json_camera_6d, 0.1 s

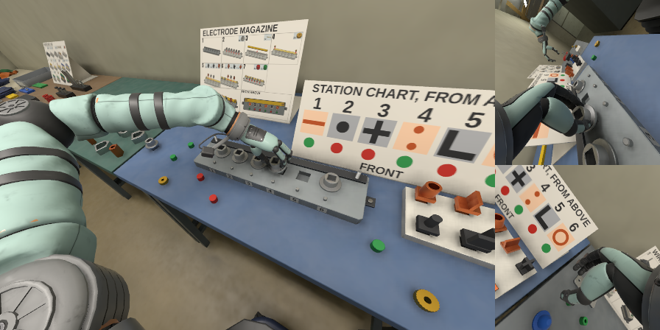R 514 35 200, 16 67 73, 29 -74 61, 42, tips 13 12 104, 18 66 105, 3 66 106. L 69 -6 441, 42 56 72, -85 -4 53, 23, tips 13 -22 104, 18 -57 105, 4 -58 105. Base. Head 30 32. Camera 387, -16 -66 -73
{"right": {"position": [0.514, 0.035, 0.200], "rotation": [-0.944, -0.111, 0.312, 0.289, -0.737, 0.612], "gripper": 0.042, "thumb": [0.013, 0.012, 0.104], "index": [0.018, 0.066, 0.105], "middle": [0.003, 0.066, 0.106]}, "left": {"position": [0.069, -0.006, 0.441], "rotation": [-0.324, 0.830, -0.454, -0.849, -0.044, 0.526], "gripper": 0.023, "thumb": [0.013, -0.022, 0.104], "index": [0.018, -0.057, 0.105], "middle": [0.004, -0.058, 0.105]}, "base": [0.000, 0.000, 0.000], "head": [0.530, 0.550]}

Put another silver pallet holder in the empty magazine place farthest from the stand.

{"right": {"position": [0.514, 0.035, 0.199], "rotation": [-0.944, -0.111, 0.312, 0.289, -0.737, 0.611], "gripper": 0.041, "thumb": [0.013, 0.012, 0.104], "index": [0.018, 0.066, 0.105], "middle": [0.003, 0.066, 0.106]}, "left": {"position": [0.067, -0.005, 0.441], "rotation": [-0.327, 0.827, -0.457, -0.853, -0.049, 0.520], "gripper": 0.008, "thumb": [0.016, -0.045, 0.096], "index": [0.017, -0.043, 0.101], "middle": [0.004, -0.050, 0.102]}, "base": [0.000, 0.000, 0.000], "head": [0.530, 0.550]}
